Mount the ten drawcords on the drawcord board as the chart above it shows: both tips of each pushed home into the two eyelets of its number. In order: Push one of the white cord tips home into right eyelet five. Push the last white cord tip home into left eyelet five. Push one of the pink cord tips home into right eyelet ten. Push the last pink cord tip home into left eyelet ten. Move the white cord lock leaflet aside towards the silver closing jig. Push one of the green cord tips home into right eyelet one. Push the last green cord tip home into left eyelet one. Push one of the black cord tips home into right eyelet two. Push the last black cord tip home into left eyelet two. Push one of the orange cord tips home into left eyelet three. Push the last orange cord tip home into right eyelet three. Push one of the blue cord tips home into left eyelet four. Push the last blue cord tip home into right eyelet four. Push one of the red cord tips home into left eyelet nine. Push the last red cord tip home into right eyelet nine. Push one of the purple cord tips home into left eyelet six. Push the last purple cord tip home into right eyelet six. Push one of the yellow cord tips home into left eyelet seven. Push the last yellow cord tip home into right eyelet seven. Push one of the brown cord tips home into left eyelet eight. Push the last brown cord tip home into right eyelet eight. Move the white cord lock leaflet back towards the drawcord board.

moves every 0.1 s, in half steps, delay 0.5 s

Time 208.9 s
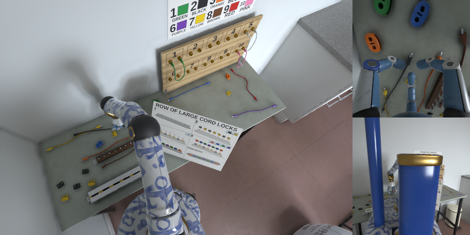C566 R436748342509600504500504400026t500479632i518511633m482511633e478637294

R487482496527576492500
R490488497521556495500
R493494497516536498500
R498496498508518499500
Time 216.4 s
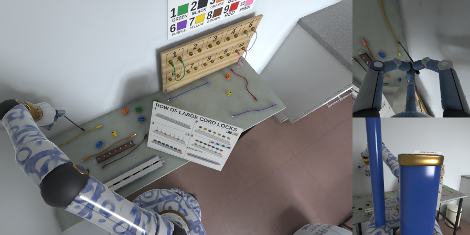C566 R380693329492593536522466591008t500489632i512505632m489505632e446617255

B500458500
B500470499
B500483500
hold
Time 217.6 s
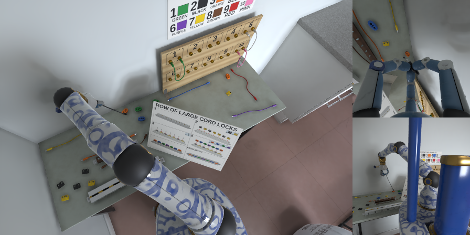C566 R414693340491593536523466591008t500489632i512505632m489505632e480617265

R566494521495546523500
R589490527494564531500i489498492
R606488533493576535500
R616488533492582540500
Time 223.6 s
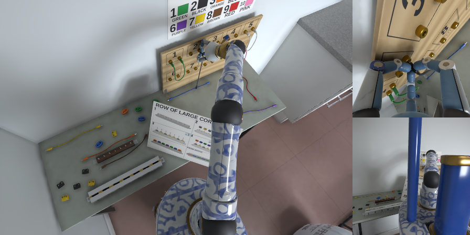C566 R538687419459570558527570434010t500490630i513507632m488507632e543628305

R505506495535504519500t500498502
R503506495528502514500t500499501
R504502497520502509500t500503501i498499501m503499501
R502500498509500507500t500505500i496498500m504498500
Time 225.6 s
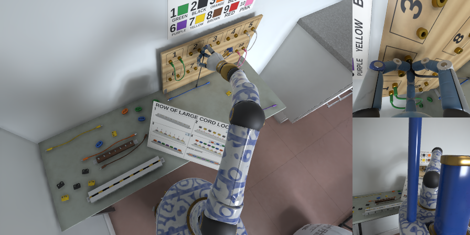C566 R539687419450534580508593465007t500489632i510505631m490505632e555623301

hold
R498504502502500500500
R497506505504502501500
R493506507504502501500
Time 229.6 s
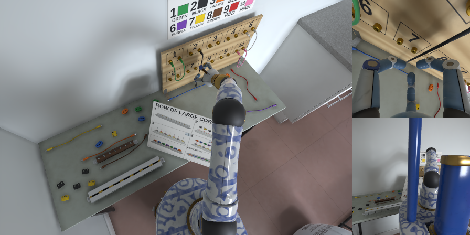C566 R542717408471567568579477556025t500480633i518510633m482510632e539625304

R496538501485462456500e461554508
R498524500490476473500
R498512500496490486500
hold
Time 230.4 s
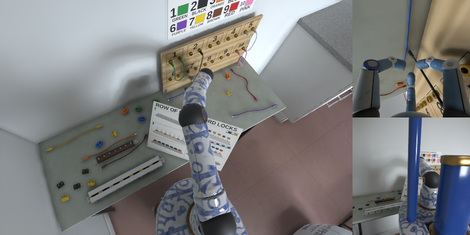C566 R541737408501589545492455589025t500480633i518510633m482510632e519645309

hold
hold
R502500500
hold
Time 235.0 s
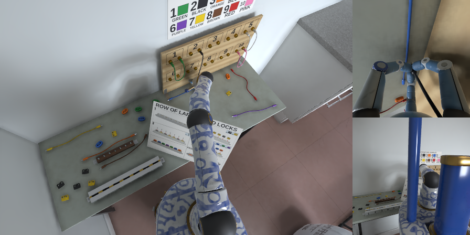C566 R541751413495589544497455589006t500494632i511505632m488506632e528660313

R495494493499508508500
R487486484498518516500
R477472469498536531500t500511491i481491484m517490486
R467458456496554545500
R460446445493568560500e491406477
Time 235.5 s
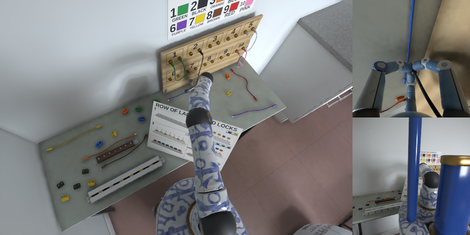C566 R541751412495590544497456590006t500494632i511505632m488506632e527659313

R457440444492574568500
R465430455492576572500
R477418469495576574500
R488406488497572575500
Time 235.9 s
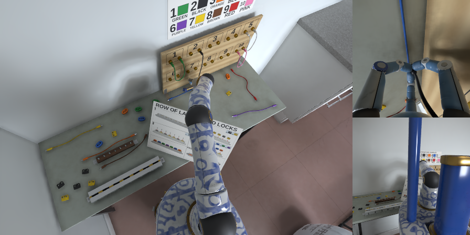C566 R536746406487588546528459587006t500494632i511505632m488506632e525647311

R498400500499568579500e540436468
R503396506500564583500
R505396509499562587500
R508400513497556589500
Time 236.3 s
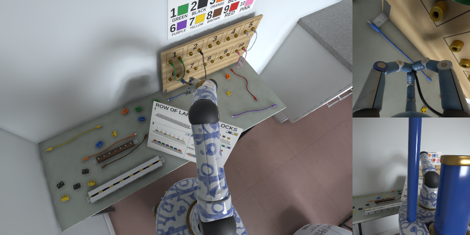C566 R528731397472579554583492556006t500494632i511505632m488506632e528627304

R511408517497550589500
R515420522499544591500
R516430526499540589500
R514446528499532579500
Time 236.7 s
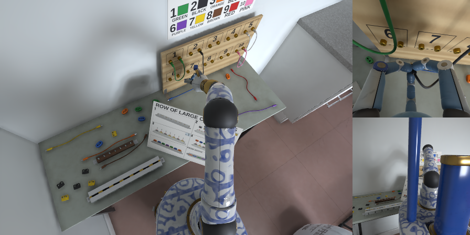C566 R528709398461559570588546511006t500494632i511505632m488506632e537615297

R508462529501522564500
R500480526502512542500
R493492521502506524500
R494500515
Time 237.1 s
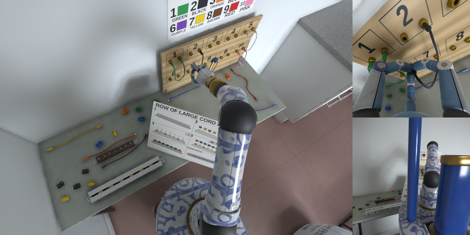C566 R530691403457534584541590485006t500494632i511505632m488506632e545611294

R495500509i481491483m517489486
hold
hold
R500502500
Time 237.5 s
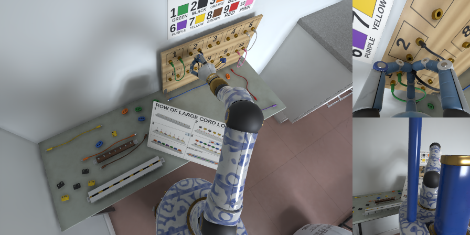C566 R530686408458519589507598482006t500494632i511505632m488506632e549614296

hold
hold
hold
R498500502500498500500
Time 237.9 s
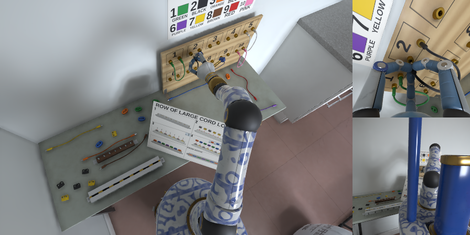C566 R530686409458519589506598482006t500494632i511505632m487506632e549615297

R497502505500496502500
R495504509502494502500
R494502511
R494500511
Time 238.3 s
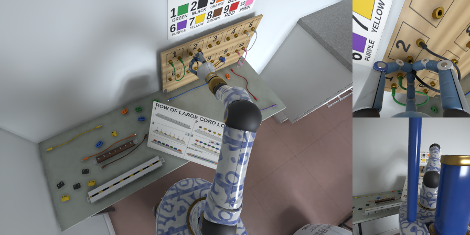C566 R530686410458519589506598482006t500494632i511505632m487506632e549615297

R493500509500498500500
R493500509
R495500509
R494500511
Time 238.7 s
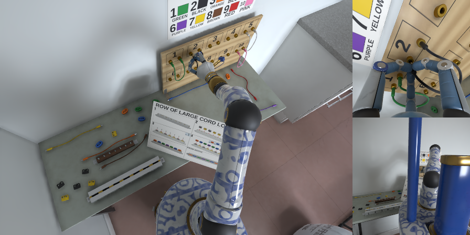C566 R529686411456517588506598484006t500494632i511505632m487506632e550618299

R490500514
R490500516
R488500516
R488500518
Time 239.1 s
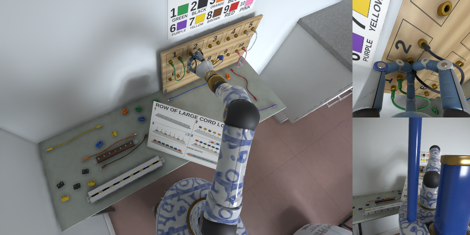C566 R527686413455517587506598484006t500494632i511505632m487506632e549619299

R488500518
Rt500512491i481490485m519490485
hold
hold
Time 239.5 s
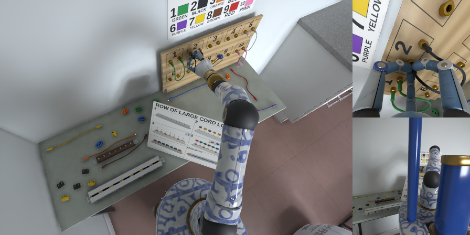C566 R527686414455518588506598483006t500494631i511505632m487506632e549620300

Rt500509492i483491487m517491487
R491500509t500497498i495498495m506498495
R493500507t500484501i509506500m493505500
R497500505t500480503i514510501m488508501
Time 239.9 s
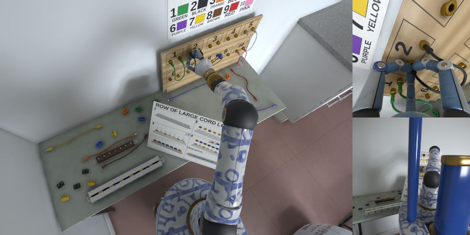C566 R526686415455518587506598483006t500494631i511505632m487506632e549620300

R500500500t500480503i516511503m485510503
R505500493t500489501i510507502m491506502
R508498489i504502501
R510498484t500499500
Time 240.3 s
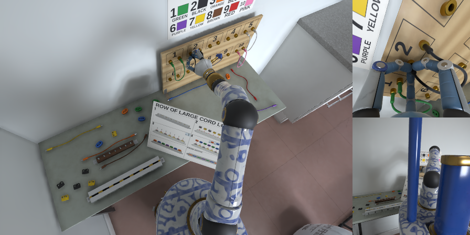C566 R526686415455518587506598483008t500490630i512505630m488506630e549620300

R515500476i499499500
R517500467t500501500
R518494459
R516490455m500499500
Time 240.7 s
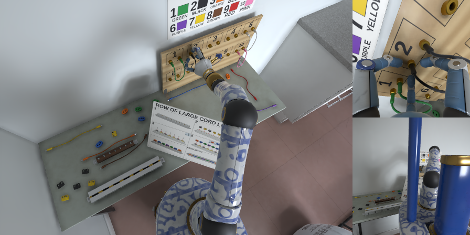C566 R526686414455517588506598484043t500471633i526515633m475515633e549619300

R511488462
R504488473
R500494488
R499496496
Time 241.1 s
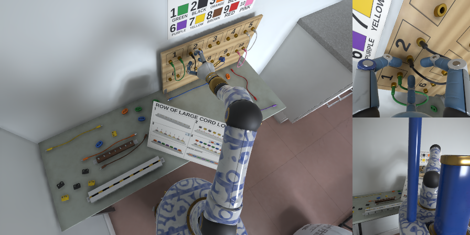C566 R530686408455517588506598484042t500471633i525514633m475515633e551616297

hold
hold
R500500500
hold
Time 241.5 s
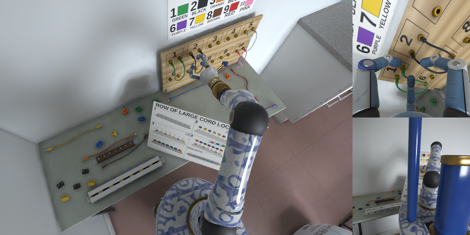C566 R531684402455517588506598484042t500471633i525514633m475514633e551611294

hold
hold
hold
hold
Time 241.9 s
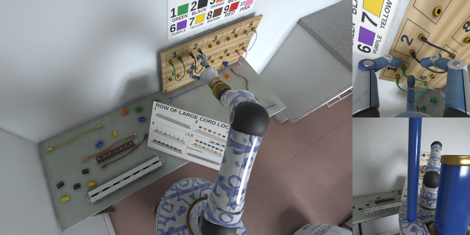C566 R531684402455517588506598484042t500471633i525514633m475514633e551611294

hold
hold
hold
R503490493495500497500t500505500i495497500m505498500
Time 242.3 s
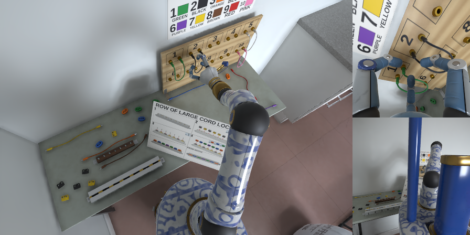C566 R531684402455517588506598484042t500471633i525514633m475514633e551611294

R506478483491500493500
R511458466482498486500t500505500m505498500
R513442452475496479500t500500499i498499499m502499499
R512436442471494468500t500504497i492496495m508495495
R501442437472490458500t500499500i499500500m501499500
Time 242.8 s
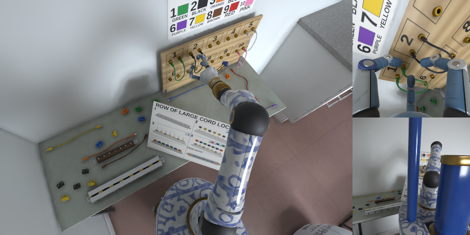C566 R531684401455518587506598483041t500472633i525514633m475514633e551610293

R477466441478480447500t500504498i493496497m507496497
R452496446488470435500t500500501i503501502m498501502
R424526452497456426500
R406544453501442421500
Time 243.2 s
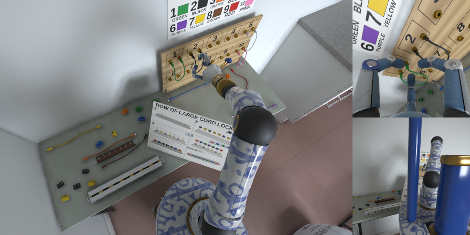C566 R534675394456534583518594471031t500476632i520511632m480512632e549597279

R396552455501434423500
R397554457501432427500t500500501m499501501
R397556457500428429500
R397556457498424434500
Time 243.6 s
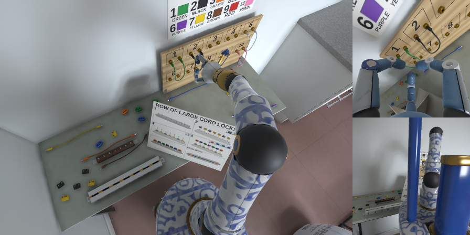C566 R527671381463560571559574468023t500479631i516509631m484509631e541589267

R397554457495420438500
R398554454494418442500
R397554457492414447500
R397556457491412451500
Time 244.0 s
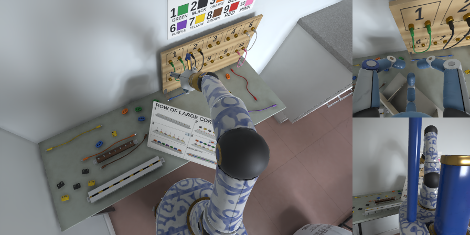C566 R506682371471577556595530508028t500478632i519511632m481511632e529590267

R397556457487410455500
R397554457484410460500
R397554459483408466500
R399556458482408472500
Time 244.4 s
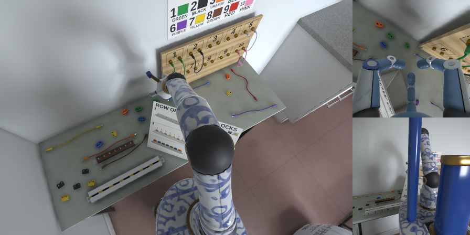C566 R484694361479590539578491562028t500478633i519511632m481511633e515595271

R413562456481416479500
R431570454482428485500
R459584453486450490500
R487594453491470495500
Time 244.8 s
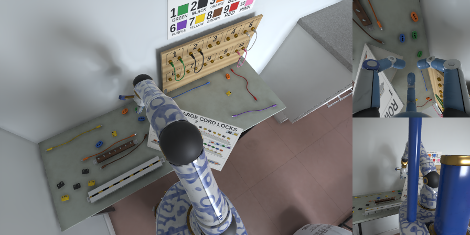C566 R462706351490598519517483597028t500478633i519511632m481511633e502606278

R507594454
R517584461
R516562471500500502500
R512538482
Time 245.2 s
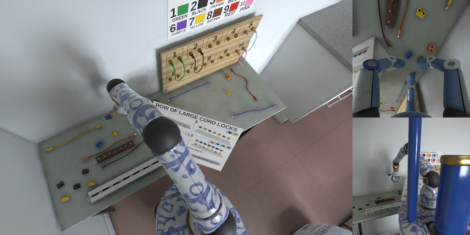C566 R446720341499600503459497591028t500478633i519511632m481511633e493621285

R507516491
hold
hold
hold
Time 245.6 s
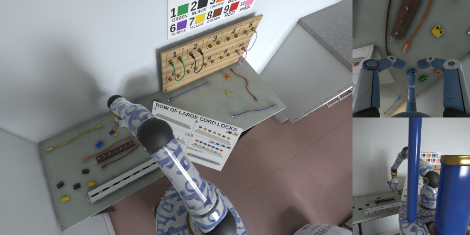C566 R447739332500600500452500587028t500478633i519511632m481511633e490625286

R500514502
R500532500
R502550500
R504558499
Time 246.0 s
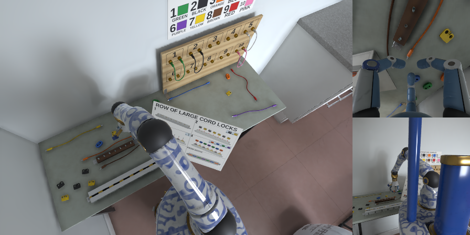C566 R448742330500600500451500587028t500478633i519511632m481511633e490625286

R504550499
R502536500
R500522500
R500514500
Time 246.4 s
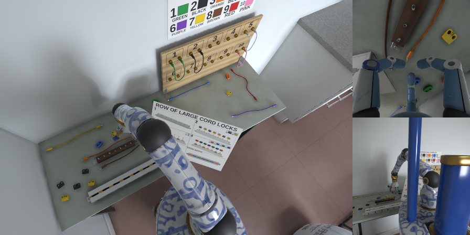C566 R448748331500600500451500587028t500478633i519511632m481511633e489629288

R500506500
hold
hold
Rt500505500i496498501m504497500
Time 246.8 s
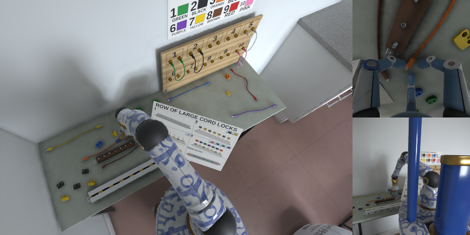C566 R449757331500600500451500587028t500478633i519511632m481511633e488635290

hold
Rt500505500i496498500m504497500
Rt500504500i495498500m505498500
Rt500504500i495497500m505498500
Rt500504500m505498500
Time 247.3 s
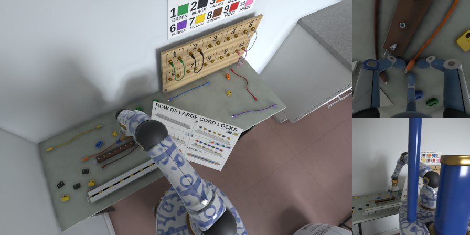C566 R449758331500600500451500587027t500479633i519510632m482511633e487635290

Rt500499500i500500499m505497500
Rm505497499
Rm505496499
Rt500503498i497498498m501499498
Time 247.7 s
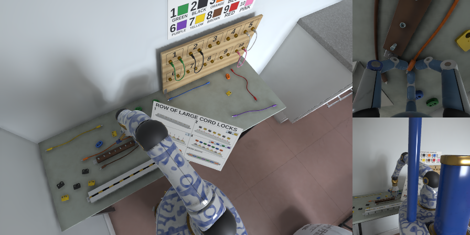C566 R449758331500600500451500587015t500485633i514508633m487508633e487635290

Rt500506497i494496497m503498496
Rt500507496i493495496m504497495
hold
Rt500504498i497497498m503496498
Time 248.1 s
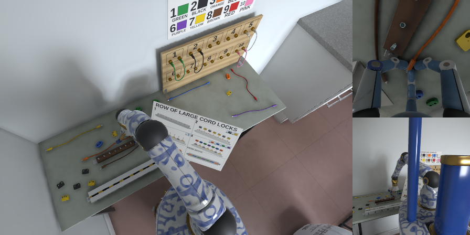C566 R449758331500600500451500587012t500484633i513508632m492505633e487635290

Rt500503499i498497499m501497499
hold
R500494500
R500482500t500504498
